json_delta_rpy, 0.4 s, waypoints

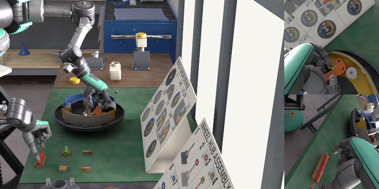R 479 -210 46, 24 11 -96, -48 88 -2, 53, tips 15 0 124, 15 94 125, 6 43 74, -10 40 66, -21 39 60. L 531 70 97, 2 -11 -99, -95 -31 2, 11, tips 17 -28 106, 18 -65 108, 6 -44 73, -10 -41 64, -21 -39 59. Base. Camera 1338 -1214 800, -40 83 -39, 90 44 2

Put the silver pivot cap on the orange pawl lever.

{"right": {"position": {"x": -0.1, "y": 0.0, "z": 0.1}, "index": {"index_x": 0.1, "index_y": -0.1, "index_z": -0.2}, "middle": {"middle_x": 0.0, "middle_y": 0.0, "middle_z": 0.3}, "ring": {"ring_x": 0.0, "ring_y": -0.7, "ring_z": -0.6}, "little": {"little_x": 0.4, "little_y": -0.6, "little_z": -0.5}}, "left": {"position": {"x": 0.2, "y": 0.8, "z": 26.4}, "rotation": {"roll": 0.1, "pitch": 0.0, "yaw": 0.0}, "thumb": {"thumb_x": -0.2, "thumb_y": 0.1, "thumb_z": 0.0}, "index": {"index_x": 0.0, "index_y": -0.3, "index_z": -0.1}, "middle": {"middle_x": -0.1, "middle_y": -0.1, "middle_z": -0.1}, "ring": {"ring_x": 0.0, "ring_y": 0.4, "ring_z": 1.5}, "little": {"little_x": 0.4, "little_y": 0.0, "little_z": 0.7}}, "base": {"forward": -0.1, "left": 0.1, "turn_left": 0.0}}
